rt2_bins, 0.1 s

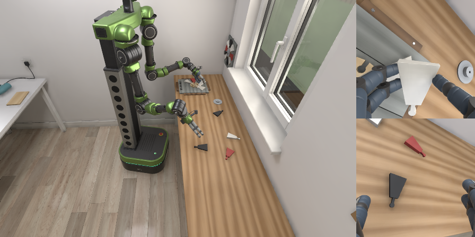R 548 -396 155, 66 -25 -71, 27 -81 53, 126, tips 0 -75 146, 12 74 147, -12 74 147. L 534 328 97, 54 0 -84, 60 -70 38, 43, tips 0 32 145, 12 -30 147, -12 -25 147. Base. Camera 546 -1305 1092, -10 73 -67, 99 15 1

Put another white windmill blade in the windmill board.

0 128 128 128 128 128 128 0 128 128 128 128 128 128 128 128 128 125 149 127 126 150 137 199 128 128 128 128 128 128 128 128 128 128 128 128
